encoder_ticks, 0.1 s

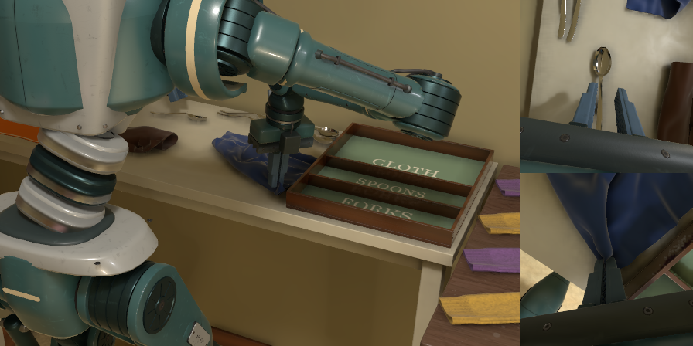R joints 48 58 -76 124 62 -79 18, 329 -197 26, 0 10 -100, 73 -68 -6, 3. L joints 70 23 -79 53 98 -79 -71, 565 130 55, -15 -38 -91, -99 12 11, 24. Torso joints 376. Base. Camera -886 -650 719, 82 33 -46, 38 -93 1
2595,2703,1185,3463,2751,1148,2258,3,2848,2314,1148,2648,3163,1150,1244,24,376,0,0,2048

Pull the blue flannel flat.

2595,2703,1185,3463,2751,1148,2259,0,2846,2318,1147,2663,3160,1155,1260,24,376,0,0,2048
